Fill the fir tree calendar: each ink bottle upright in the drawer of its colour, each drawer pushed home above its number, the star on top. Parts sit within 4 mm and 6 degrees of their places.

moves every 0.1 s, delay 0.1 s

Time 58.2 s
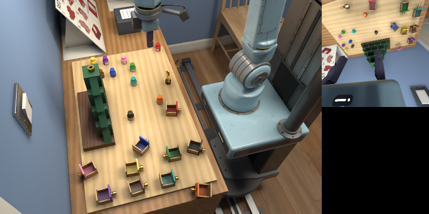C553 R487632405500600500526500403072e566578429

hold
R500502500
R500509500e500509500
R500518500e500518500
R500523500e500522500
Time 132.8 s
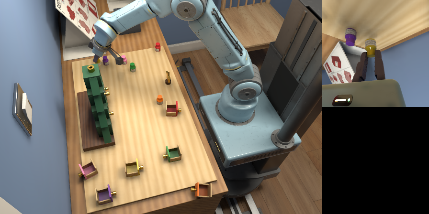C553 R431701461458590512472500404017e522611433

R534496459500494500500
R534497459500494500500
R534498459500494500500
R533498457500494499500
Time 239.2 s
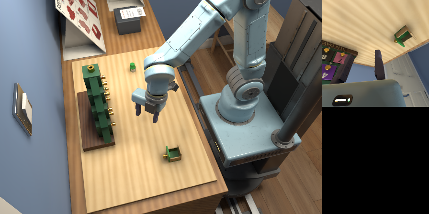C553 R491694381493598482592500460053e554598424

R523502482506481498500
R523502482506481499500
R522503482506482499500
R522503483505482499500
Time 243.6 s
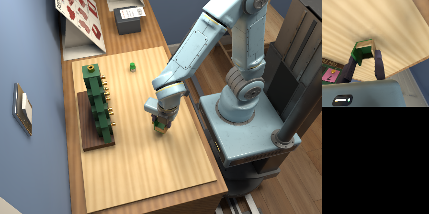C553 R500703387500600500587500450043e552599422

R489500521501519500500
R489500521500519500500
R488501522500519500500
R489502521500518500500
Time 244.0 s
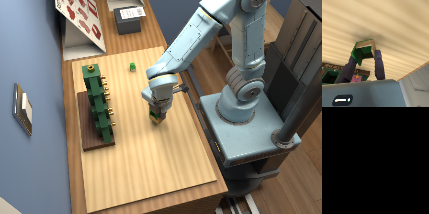C553 R495703396500600500569500427043e551599423

R489503520500518500500
R489503521501518500500
R489505520501518500500
R490507520500519500500
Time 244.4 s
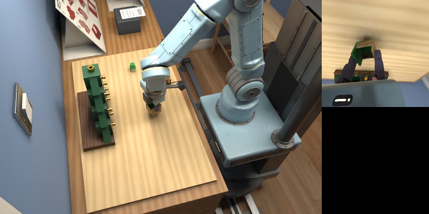C553 R490705405500600501546500411043e548599425

R492510516500517501500
R495511510500513500500
R497511505500508500500
R499510502500504500500
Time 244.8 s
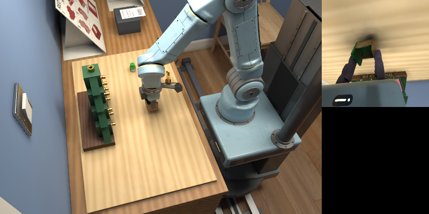C553 R487710411500600500527500404043e544601425

R500506500
R500503500
R499502500
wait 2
R500500500
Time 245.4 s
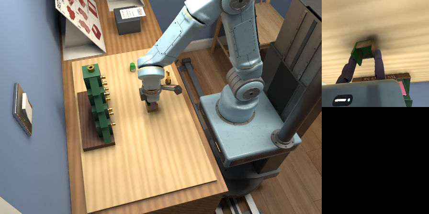C553 R487711411500600500526500404043e543601424

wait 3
R500500500500500500510
R500500500500500500509
hold
hold
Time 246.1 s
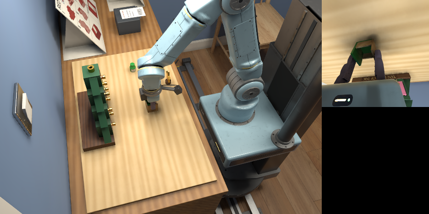C553 R487711411500600500526500404052e543601424

hold
R500499499
R500497497
R500491497
R500483500
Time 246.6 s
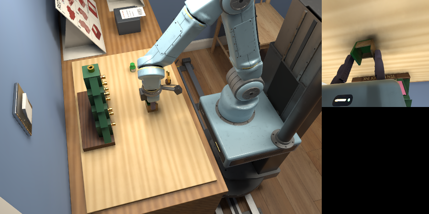C553 R487710410500600500526500404052e544601424

R498477506500496501500
R495476514500492501476
R489481527499488502500
R485487539498484502500
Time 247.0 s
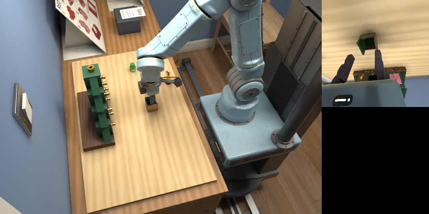C553 R486700414499600500534500406049e550599428

R483492546498482503500
R483495547498481503500
R483497547498481503500
R483499546498482503500
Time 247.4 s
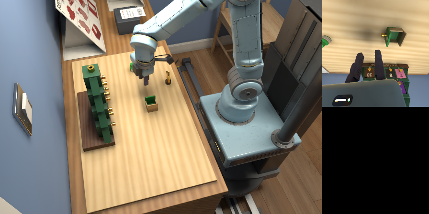C553 R478697434495600496558500419028e548599433

R483500546498482503500
R482501546498482502500
R483505544498482502500
R485509540498483502500
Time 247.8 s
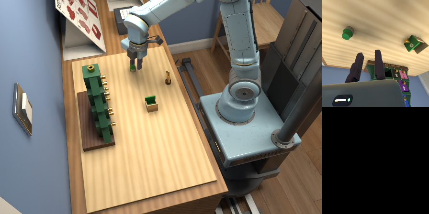C553 R471697454493599491577500437028e540602442

R490510528498488502500
R495510514499493501500
R498506504
R499502501500499500500
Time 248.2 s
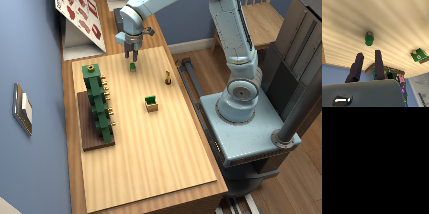C553 R467702465493599488587500450028e535605447

hold
hold
R501505500
R502510500
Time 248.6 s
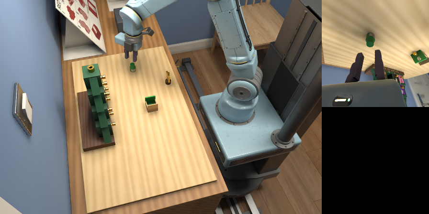C553 R467702465493599488587500450028e534605447

R501516501
R501520500
R501517500
R500510500500500500494
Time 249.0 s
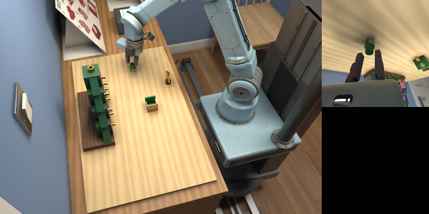C553 R468710465493599488587500450028e531607449

R498504501
R497502502
R498501502
hold
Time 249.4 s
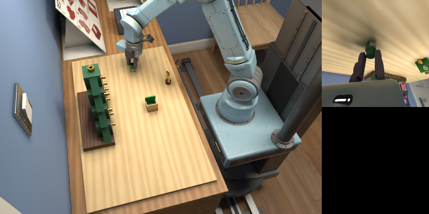C553 R467711466493599488587500450022e530608449

hold
R500500500500500500492
hold
hold
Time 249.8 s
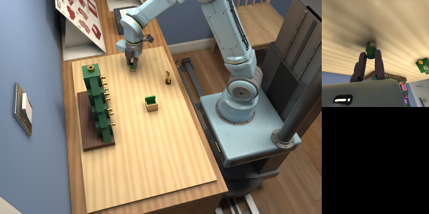C553 R467711466493599488587500450018e530608449

hold
R500498500
R501491498500498500496
R502484495500495500500
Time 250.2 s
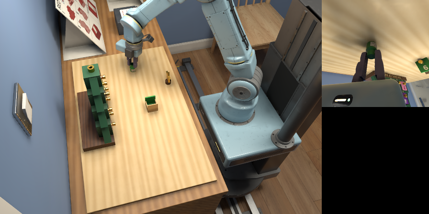C553 R467710465493599488587500451018e531608449

R507479483500490500500
R513478470500485500500
R517481461500481500500
R519487458500481500500
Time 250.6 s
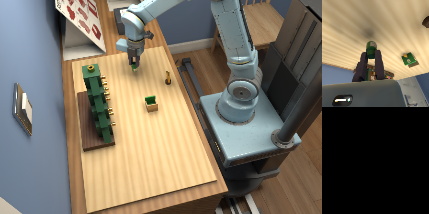C553 R472701454496599487596500470018e539603444

R519491456500481500500
R520493455500481500500
R519494456499481499500
R519495457499481499500
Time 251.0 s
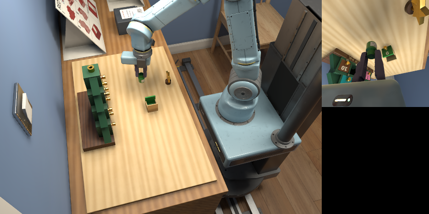C553 R480697434500599486600500499018e548600437

R519496457500481500500
R517497461500483500500
R512500472500488500500
R507502484499493500500
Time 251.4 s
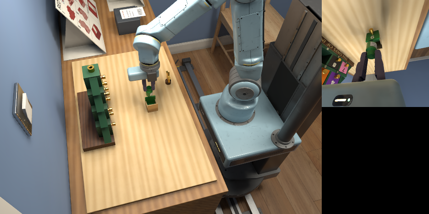C553 R487696418503599487597500524018e552598433

R503502493499497500500
hold
hold
hold
R500508501
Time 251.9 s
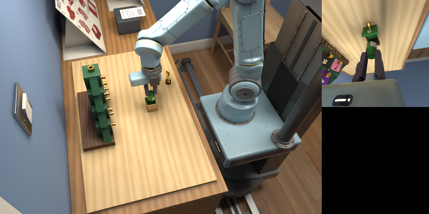C553 R488697416503599486596500526018e552598433

R499518501500499500500
R499525500
R500527500
R500521500
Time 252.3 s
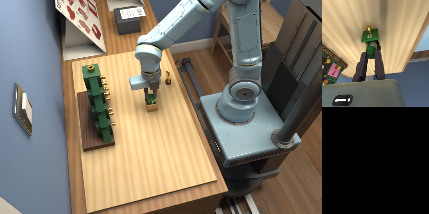C553 R488705416504599486596500527018e545600434

R500513500
R500505500
R500502500500500500510
R500501500500500500508
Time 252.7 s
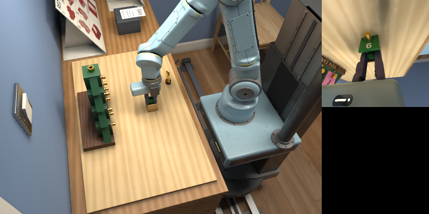C553 R488710416504599486596500527018e543601434

hold
hold
R501499500
R502498500
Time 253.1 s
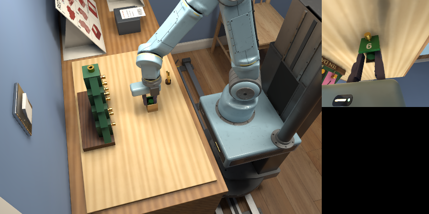C553 R488710416503599486596500527026e543601434

R502496500
R501492500499500499500
R500488502496501499500
R498490508491502497500
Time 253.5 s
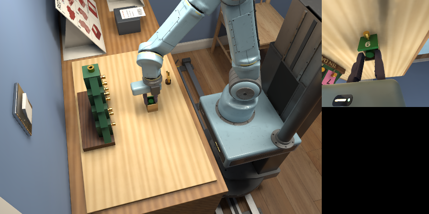C553 R489707416504599485596500527026e545600434

R497495515485503496500
R495501518482503495500
R496505518483503496500
R496506513487502497500
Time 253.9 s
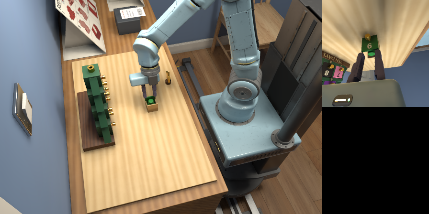C553 R487706423509593464597500523026e541602442

R498504508492502499500
R499502503496501500500
hold
hold
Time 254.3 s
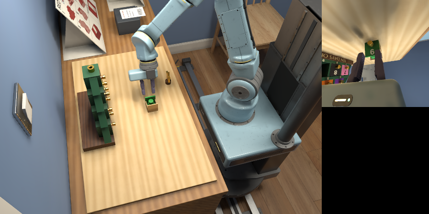C553 R486708426509588453598501521026e539603446

hold
R501504499
R502509498501500499500
R501515497
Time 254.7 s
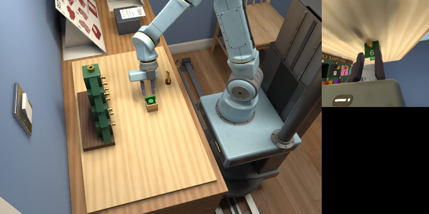C553 R487709425510588454598500521026e537604446

R500518498
R500515499
R500509499500501501490
R498504499
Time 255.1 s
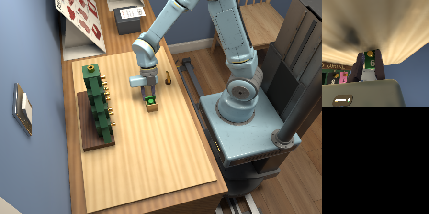C553 R487716425509588454598500520025e533606448

R495502499500500500500
hold
hold
hold
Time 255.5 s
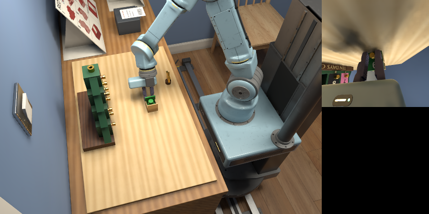C553 R486716424509588454598500520016e532607448

R500500500500500500484
hold
hold
hold
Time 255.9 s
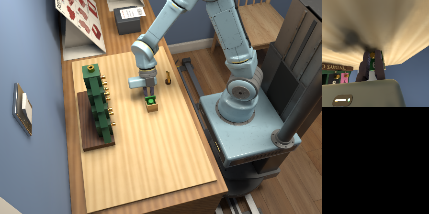C553 R485716424509588454598500520011e532607448

hold
hold
R500498500500501500500
R500494500500503500500
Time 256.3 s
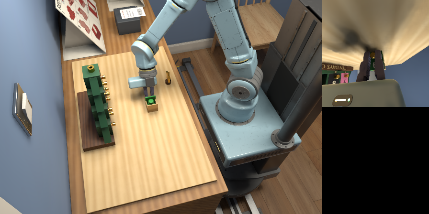C553 R485716424509588454598500520011e532607448

R499491500500508500500
R497490499500513500500
R496489498500516500500
R495489497500518500500
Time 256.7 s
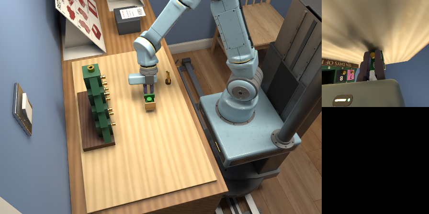C553 R484712424501588453600500503011e537604446

R493491496500518500500
R491492495500518500500
R490494494500519500500
R490496494500518501500
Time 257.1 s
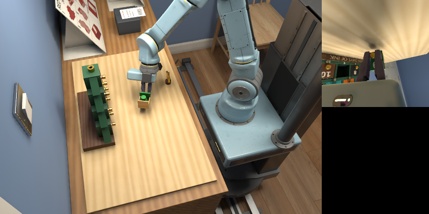C553 R481708422488588455597500475011e542602442

R489497494500518501500
R489498494500518500500
R489499494500518500500
R489499494500518500500
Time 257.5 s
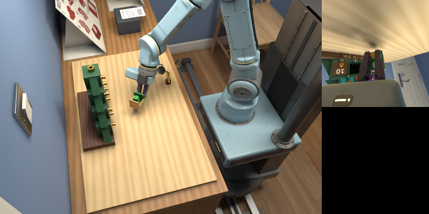C553 R476707419476588460586500449011e543601439

R489499494500518500500
R489500494500518500500
R489500494500519501500
R489500495500519501500
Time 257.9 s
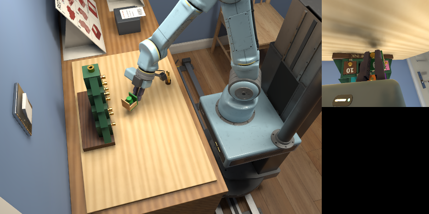C553 R471707417466588468569500427011e543601436

R488500496500518500500
R488499496500518500500
R488499496500518500500
R489500497500518500500
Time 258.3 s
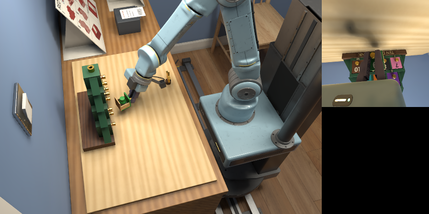C553 R466707415458588478546500411011e542601431

R489501497500517500500
R490500498500516500500
R491499498500513500500
R493499498500508500500
